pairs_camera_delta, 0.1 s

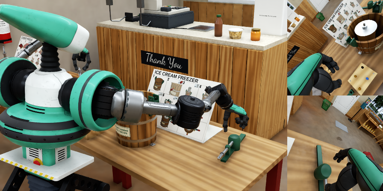R 407 143 1608, 4 93 35, 93 -17 33, 72, tips 15 3 124, 24 90 125, 6 90 125, -10 40 66, -22 39 60. L -315 -139 1787, -10 95 29, -88 5 -47, 24, tips 15 -27 125, 24 -67 125, 6 -67 126, -10 -40 66, -22 -39 60. Base. Camera 846, -4 -93 -36

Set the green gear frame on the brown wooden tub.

R: position x=+7 y=+4 z=+2 rotation rx=+0.5 ry=+1.1 rz=+0.2 grip=-1 thumb thumb_x=+0 thumb_y=+0 thumb_z=+0 index index_x=+0 index_y=+0 index_z=+0 middle middle_x=+0 middle_y=+0 middle_z=+0 ring ring_x=+0 ring_y=+0 ring_z=+0 little little_x=+0 little_y=+0 little_z=+0 | L: position x=+0 y=+0 z=+0 grip=+1 thumb thumb_x=+0 thumb_y=+0 thumb_z=+0 index index_x=+0 index_y=+0 index_z=+0 middle middle_x=+0 middle_y=+1 middle_z=+0 ring ring_x=+0 ring_y=+0 ring_z=+0 little little_x=+0 little_y=+0 little_z=+0 | base forward=+0 left=+0 turn_left=+0.0
